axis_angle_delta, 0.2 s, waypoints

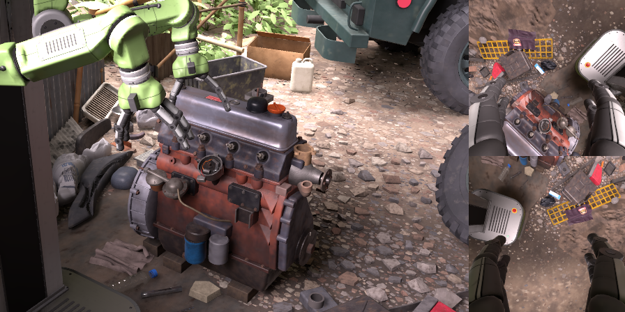R 364 41 312, 11 23 -97, 93 32 18, 126, tips 18 -74 147, 18 74 147, -18 74 147, -18 -74 147. L 280 331 264, 28 -4 -96, -76 -61 -20, 126, tips 18 74 147, 18 -74 147, -18 -74 147, -18 74 147. Camera 1099 -882 872, -45 77 -45, 85 52 5

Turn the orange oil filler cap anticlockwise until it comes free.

right position: -0.1 -0.1 0.0
left position: -0.2 -0.1 0.0; thumb: 0.0 -0.1 0.0; index: 0.0 0.1 0.0; middle: 0.0 0.1 0.0; ring: 0.0 -0.1 0.0
